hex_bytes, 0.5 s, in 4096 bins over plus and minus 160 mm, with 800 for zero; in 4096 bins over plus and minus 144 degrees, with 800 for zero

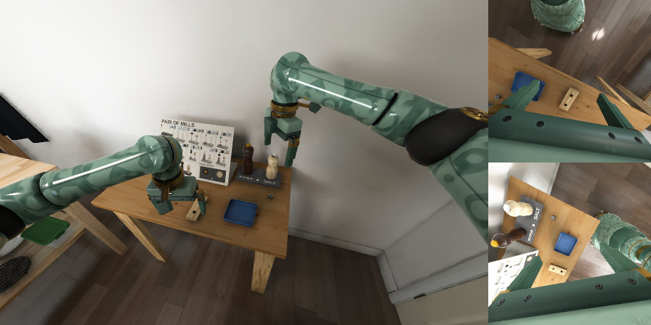R 102 297 404, 1 100 0, 39 -1 -92, 110. L -180 418 276, 0 100 0, -100 0 1, 110. Base. Camera 647, 0 65 76, 100 0 0

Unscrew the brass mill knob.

7FC7FD8008008008000007FD804802800800800000972A8B7D7
